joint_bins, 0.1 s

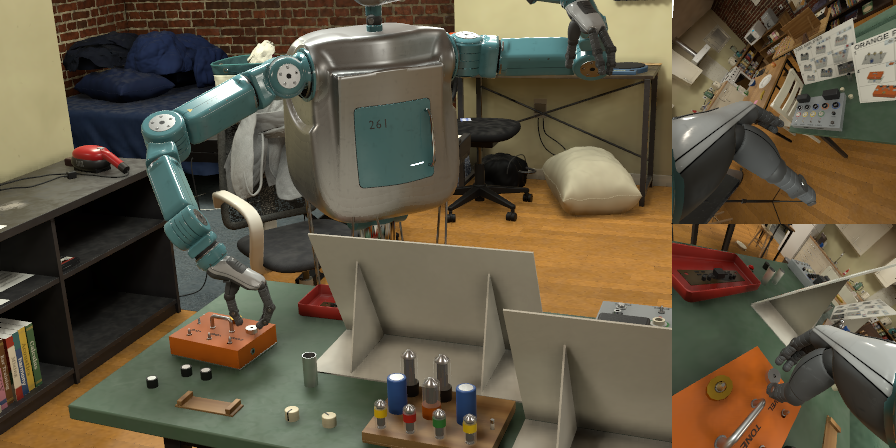R joints 16 75 -36 79 119 -48 -78, 386 -471 76, 0 0 -100, 61 80 0, 30, tips 15 25 124, 24 69 125, 6 69 125. L joints 82 58 -29 119 76 -115 45, 415 315 492, 0 0 -100, -100 0 0, 96, tips 15 12 123, 21 -106 124, 4 -106 125. Torso joints 388. Base. Camera 1996 -953 807, -88 37 -31, 41 91 -6

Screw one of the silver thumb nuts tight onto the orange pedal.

150 112 124 104 114 89 94 79 128 128 128 128 128 128 128 128 128 128 128 128 128 128 128 128 255 128 128 128 128 128 128 128 128 128 128 128 128 128
